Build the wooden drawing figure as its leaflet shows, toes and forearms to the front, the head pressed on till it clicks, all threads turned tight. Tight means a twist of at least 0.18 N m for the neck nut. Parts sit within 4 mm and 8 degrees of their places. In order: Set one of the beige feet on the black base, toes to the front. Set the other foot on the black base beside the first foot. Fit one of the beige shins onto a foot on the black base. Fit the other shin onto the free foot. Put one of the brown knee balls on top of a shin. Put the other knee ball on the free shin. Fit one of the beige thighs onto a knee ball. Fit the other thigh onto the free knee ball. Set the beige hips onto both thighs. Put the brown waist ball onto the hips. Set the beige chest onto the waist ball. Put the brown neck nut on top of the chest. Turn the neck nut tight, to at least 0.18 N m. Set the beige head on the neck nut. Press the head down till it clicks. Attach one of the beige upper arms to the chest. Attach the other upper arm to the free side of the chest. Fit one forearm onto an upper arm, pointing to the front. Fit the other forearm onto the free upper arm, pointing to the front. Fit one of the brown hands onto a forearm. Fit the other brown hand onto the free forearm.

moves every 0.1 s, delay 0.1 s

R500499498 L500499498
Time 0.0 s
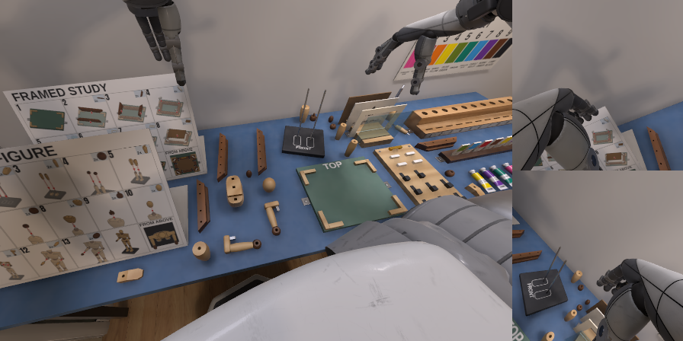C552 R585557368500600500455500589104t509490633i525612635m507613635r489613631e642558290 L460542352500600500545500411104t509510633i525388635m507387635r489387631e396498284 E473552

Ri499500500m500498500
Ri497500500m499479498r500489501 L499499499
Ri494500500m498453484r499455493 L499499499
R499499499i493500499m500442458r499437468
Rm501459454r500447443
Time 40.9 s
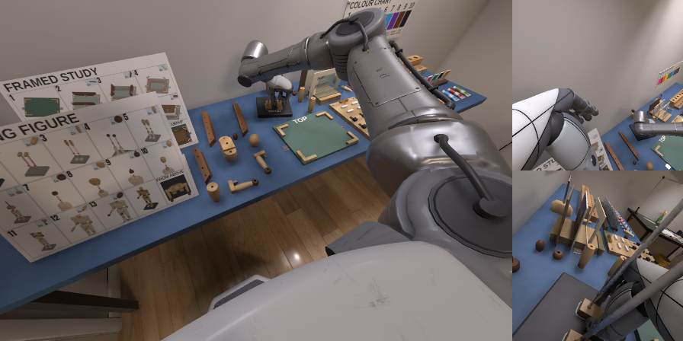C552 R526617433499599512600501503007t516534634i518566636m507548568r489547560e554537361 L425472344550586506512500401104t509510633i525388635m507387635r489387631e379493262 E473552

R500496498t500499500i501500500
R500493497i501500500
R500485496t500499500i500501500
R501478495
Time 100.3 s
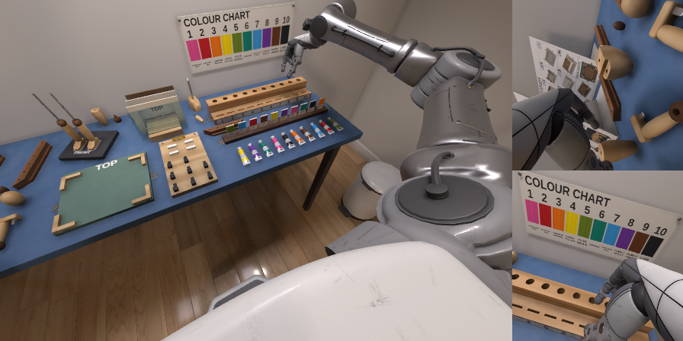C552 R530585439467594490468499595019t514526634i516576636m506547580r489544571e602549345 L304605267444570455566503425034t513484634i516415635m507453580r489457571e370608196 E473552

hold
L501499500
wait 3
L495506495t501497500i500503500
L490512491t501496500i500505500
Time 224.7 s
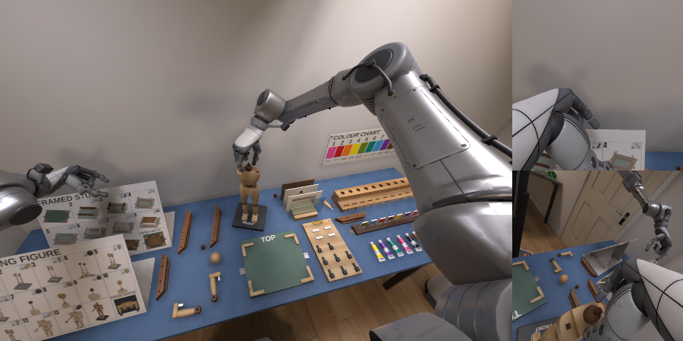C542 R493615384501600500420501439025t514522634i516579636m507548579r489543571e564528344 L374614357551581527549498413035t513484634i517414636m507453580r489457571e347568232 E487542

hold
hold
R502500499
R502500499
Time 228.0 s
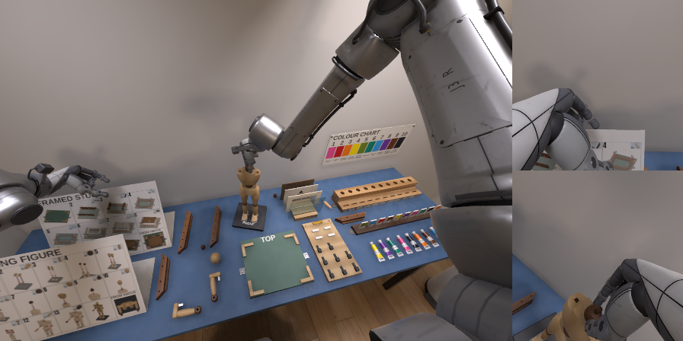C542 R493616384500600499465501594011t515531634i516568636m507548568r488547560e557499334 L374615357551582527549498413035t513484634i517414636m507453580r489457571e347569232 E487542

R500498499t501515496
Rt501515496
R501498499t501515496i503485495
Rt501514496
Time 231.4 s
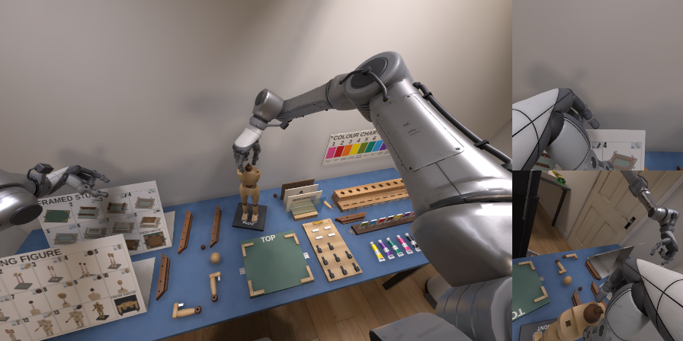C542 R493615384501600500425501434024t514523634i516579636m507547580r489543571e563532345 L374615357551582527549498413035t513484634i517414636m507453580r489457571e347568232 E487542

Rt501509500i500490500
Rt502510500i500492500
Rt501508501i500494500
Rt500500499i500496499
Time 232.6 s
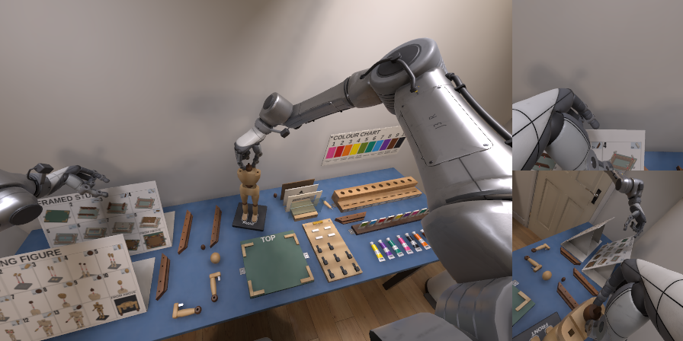C542 R493616384501600499401501485011t515531634i516568635m507547574r489544565e575524341 L374614357551582527549498413035t513484634i517414636m507453580r489457571e347568232 E487542

R501499499500551501500t501514497m500500497r500501497
R500499498501550500500t501514497m500500497r500501497
R500499498501550500500t501514496m500500497r500501498
R499499498501549500500t501514496m500501497r500501498
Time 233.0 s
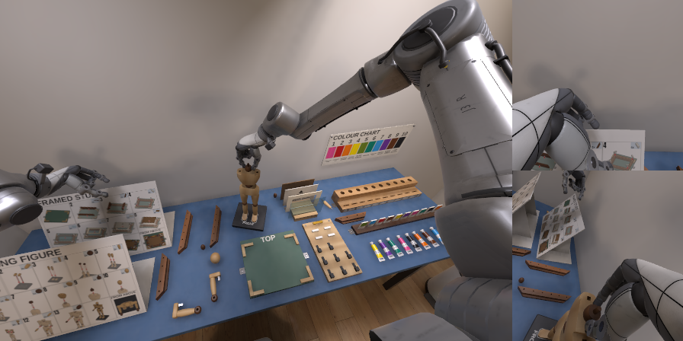C542 R493616384500600499411501546011t515531634i516568635m507547570r489545562e576514338 L374614357551582527549498413035t513484634i517414636m507453580r489457571e346568232 E487542

R500498499501546500500t501514496r500502499e457469492
R502499500501540500500t501514496e465481494
R505501499501529499500t501514496e476491497
R504500499501515499500t501514496e486499500
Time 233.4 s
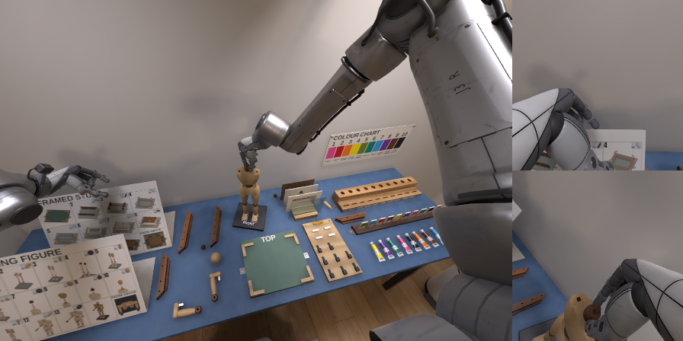C542 R493615384499600499456500590011t515531634i516568635m507548568r489547560e561500334 L374615357551581527549498413035t513484634i517414636m507453580r489457571e347568233 E487542

Rt501514496
Rt501514496
Rt501514496
Rt501514496
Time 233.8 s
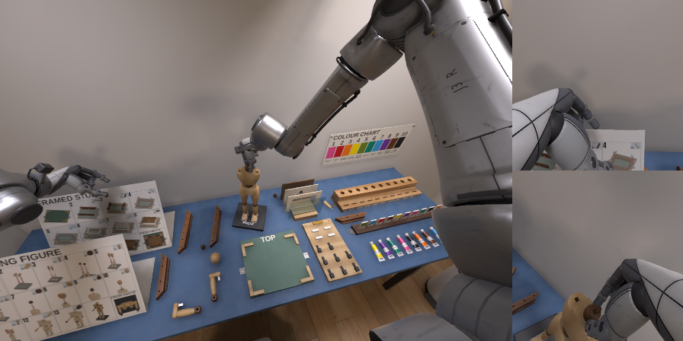C542 R493615384500600500459500591011t515531634i516568635m507548568r489547560e559500334 L374614357551582527549498413035t513484634i517414636m507453580r489457571e347568232 E487542

Rt500514496
R500498498t500514496
Rt500514496
Rt500514496
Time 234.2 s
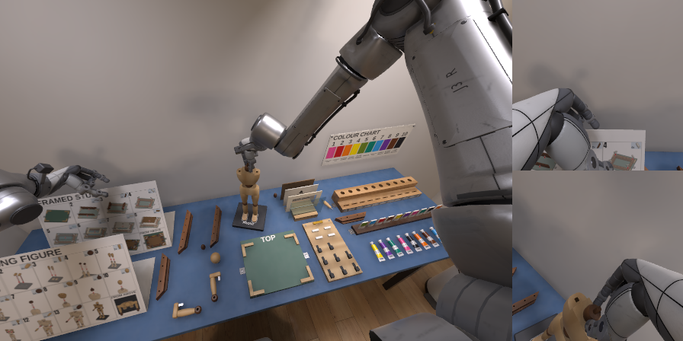C542 R493615384500600500459500591011t515531634i516568635m507548568r489547560e559500334 L374615357551582527549498413035t513484634i517414636m507453580r489457571e347568232 E487542

Rt500514496
Rt500514496
Rt501511497i502489497
R501499499500499500500t500504499i501496499
R501499499500497500500t500499500i500501500e503506503
R501498499500488500500
R501498499500477500500i500501500
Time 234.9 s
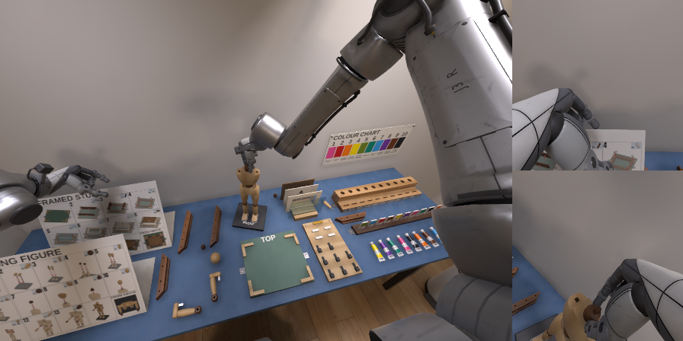C542 R493615384500600500453500588014t515529634i516570636m507548568r489547560e562501335 L374615357551581527549498413035t513484634i517414636m507453580r489457571e347568233 E487542

R502498499500467500500t500499500
R503498499500460500500t500498500i500502500
R503498500499457501500t499494500i500507500m500500502r500499503
R502499500499456501500t499492500i500509500m500497505r500499505
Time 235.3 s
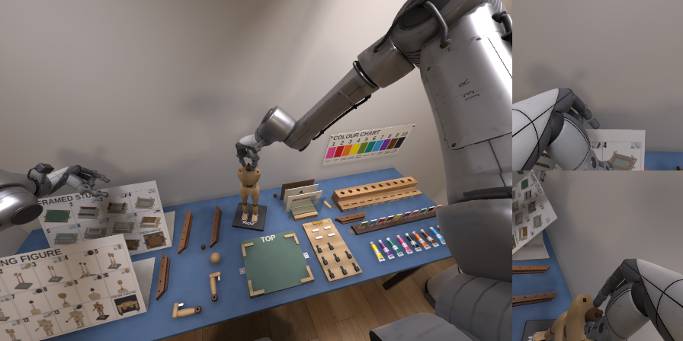C542 R492614384501600500415501553017t515527634i517572636m507548568r489547561e572508336 L374614357551582527549498413035t513484634i517414636m507453580r489457571e347568233 E487542

R502499499499456501500t499495500m500498508r500499506
R502499499500456501500t500499500m500499508r500499506e501530511
R502500499500455500500m500501506r500498505e495536513
R503501499499456500500m500501504r500498504
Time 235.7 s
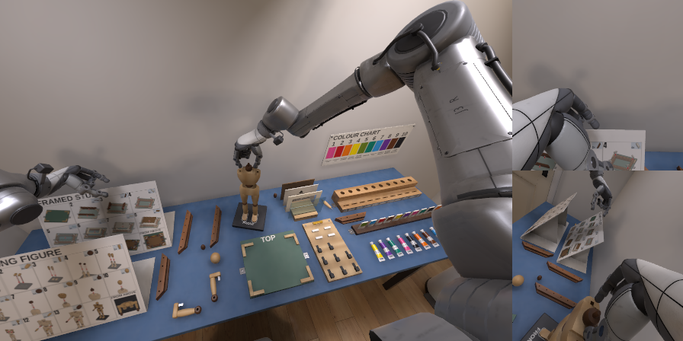C542 R493614384501600501400501494024t514522634i517579636m507546578r489545569e574518340 L374615357551582527549498413035t513484634i517414636m507453580r489457571e347568232 E487542

R503502499499460500500e480535513
R501501499499466500500e479532511
R501501499499479499500
R501500499499491500500
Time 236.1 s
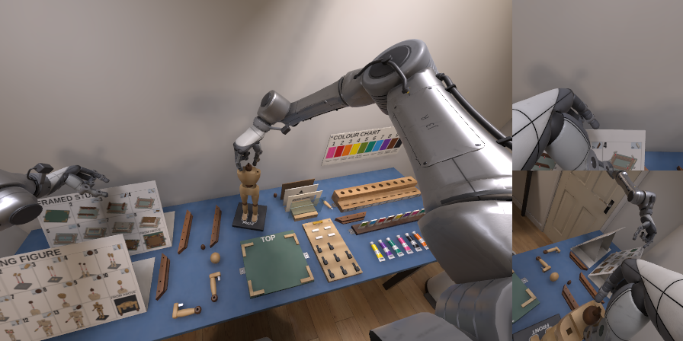C542 R493615384501600500413501451024t514523634i517579636m507547580r489543571e569527343 L374615357551582527549498413035t513484634i517414636m507453580r489457571e347568232 E487542

hold
R502499498500500500500
Rt500501500i499498500
Rt501504500i500495500
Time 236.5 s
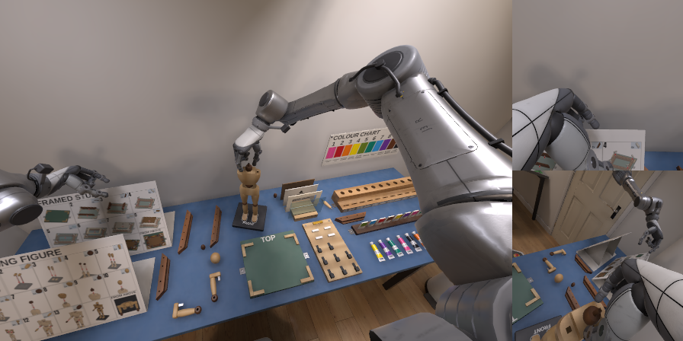C542 R493615384501600500415501448024t514523634i516579636m507547580r489543571e567529344 L374615357551582527549498413035t513484634i517414636m507453580r489457571e347568232 E487542

Rt501507500i500492500
Rt501510501i500490500
Rt502510501i500494500
Rt499497500i500494500
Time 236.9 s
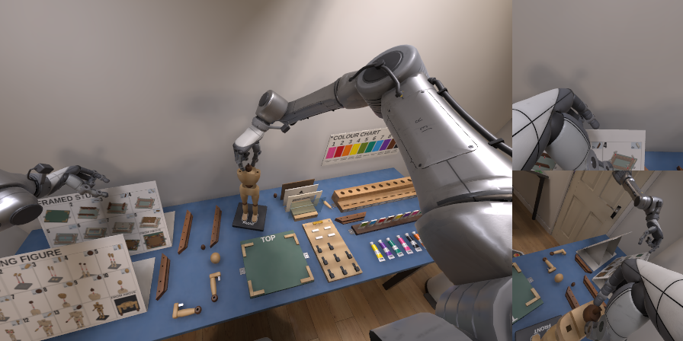C542 R493615384501600500415501448013t515530635i516570636m507547580r489543571e567529344 L374615357551582527549498413035t513484634i517414636m507453580r489457571e347568232 E487542

Rt500503498i501494498
Rt501509496i502489496m500500497r500501497
R501500499500502500500t502517495i502487495r500500497
R501499499500512500500t501516496m500500496r500500497
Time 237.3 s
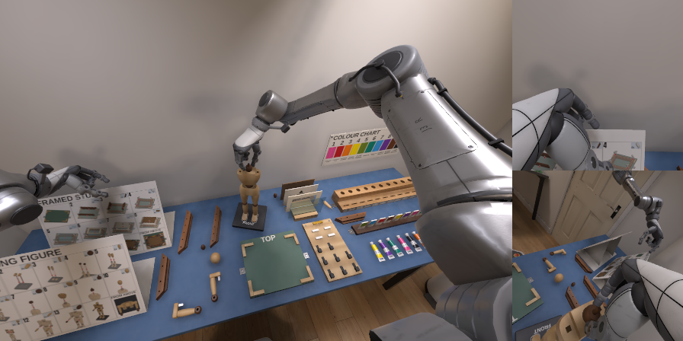C542 R493615384501600500414501449011t515530634i517568635m507547577r489544569e567529344 L374615357551582527549498413035t513484634i517414636m507453580r489457571e347568232 E487542

R502498499500524500500t501515496m500500497r500500497
R502498498500534500500t501515497i502488497m500500497r500500497
R502499498501540501500t501514496m500500497r500500497
R501499498501543501500t501514496m500500497r500501497
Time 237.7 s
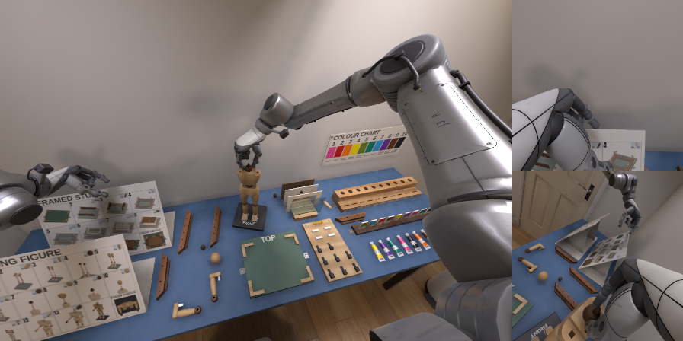C542 R493615384501600499402501482011t515531634i517568635m507547574r489544565e573525342 L374615357551581527549498413035t513484634i517414636m507453580r489457571e347568232 E487542

R501499499501544501500t501514496m500500497r500501497
R500499499500545500500t501514496m500500497r500501497
R500499499500544500500t501514496m500500497r500501498
R500499498501543500500t501514496m500501497r500501498
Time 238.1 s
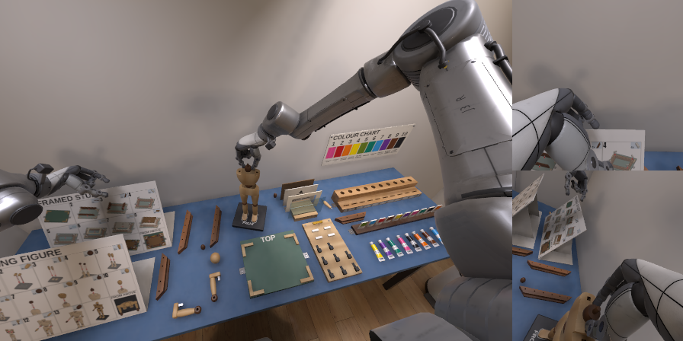C542 R493615384500600498413501549011t515531634i517568635m507547570r489545561e573510337 L374615357551582527549498413035t513484634i517414636m507453580r489457571e347568232 E487542

R500499499501542500500t501514496r500501499e459469492
R500499499501539500500t501514496e461477493
R502500499501535499500t501514496e466485495
R503500499501523499500
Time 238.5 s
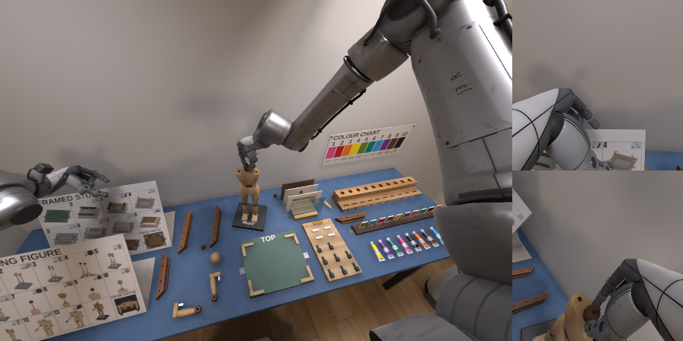C542 R493615384499600499452501588011t515531634i517568635m507548568r489546560e560500334 L374615357551581527549498413035t513484634i517414636m507453580r489457571e347568233 E487542

R502500499501510499500
hold
hold
hold
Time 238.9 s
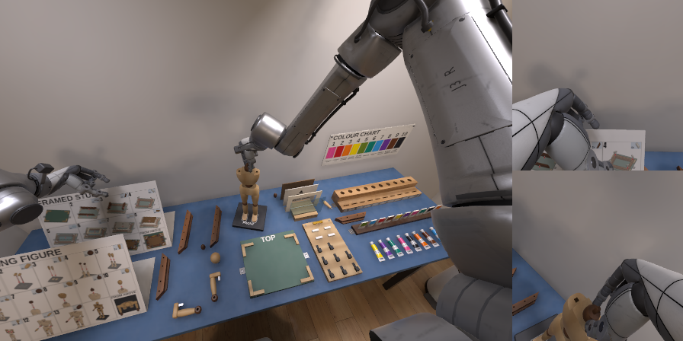C542 R493615384500600500460500592011t515531634i517568635m507548568r489546560e558499334 L374615357551582527549498413035t513484634i517414636m507453580r489457571e347568233 E487542

hold
R501499499500499500500t501508498i501492498
R501499499500496500500t500501500i500499500e506506503
R501499499500487500500t500499500i500501500
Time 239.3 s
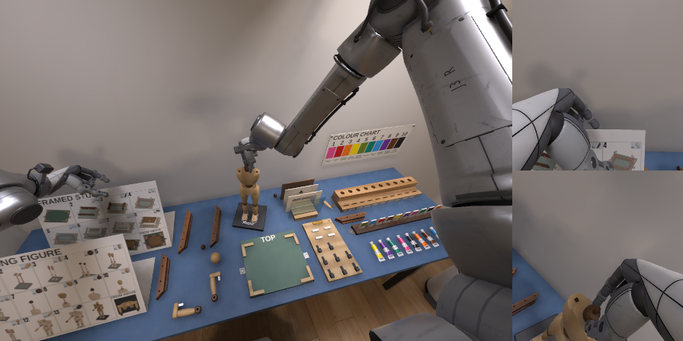C542 R493615384500600500457500591012t515530634i517568636m507548568r489546560e559499334 L374615357551581527549498413035t513484634i517414636m507453580r489457571e347568233 E487542

R502498499500476500500
R502497499500466500500i500501500
R502498499499459501500t500500499
R502498500499456501500t499497500i500504500
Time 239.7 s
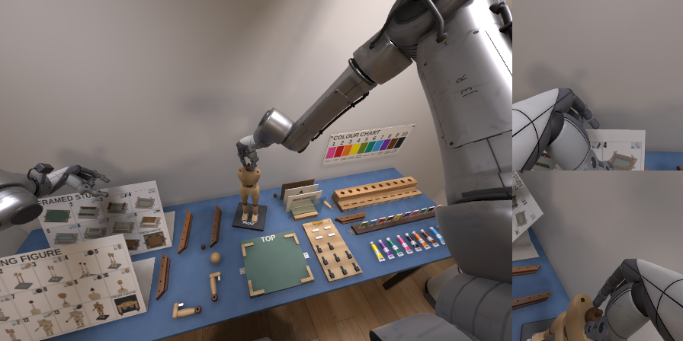C542 R493615384501600500429501570014t515529634i517570636m507548568r489546560e567503335 L374614357551582527549498413035t513484634i517414636m507453580r489457571e347568233 E487542

R503499500500456501500t499492500i500509500m500499505r500498504
R502499499500456500500m500499506r500497507
R502499499499456500500t499497500i499505500m499500506r500497507
R501499499499456501500m499500507r500500506e494538514
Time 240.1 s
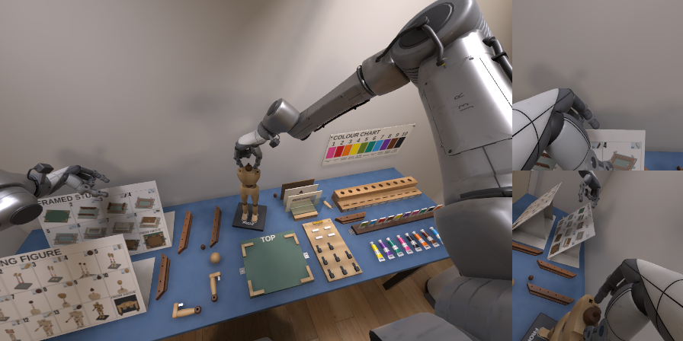C542 R493614384501600500400501508025t514522634i517578636m507547574r489543567e573515339 L374614357551582527549498413035t513484634i517414636m507453580r489457571e347568232 E487542

R501501499499457501500r500500504
R503502500499461500500m500499504
R502501499499467500500m500500502
R501500498499480500500r500500501
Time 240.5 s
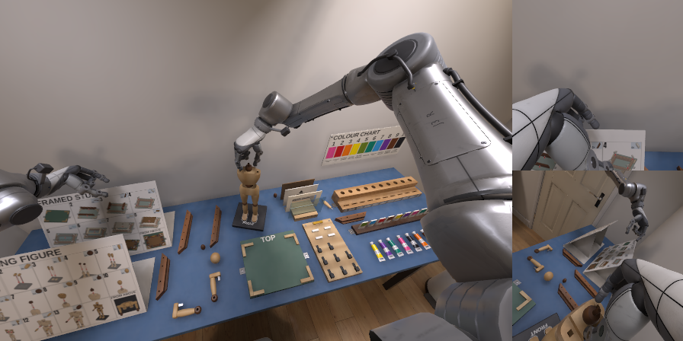C542 R493615384500600500411500455024t514522634i516579636m507547579r489543571e568526343 L374615357551582527549498413035t513484634i517414636m507453580r489457571e347568232 E487542

hold
R501499499500498500500m500500501
hold
hold
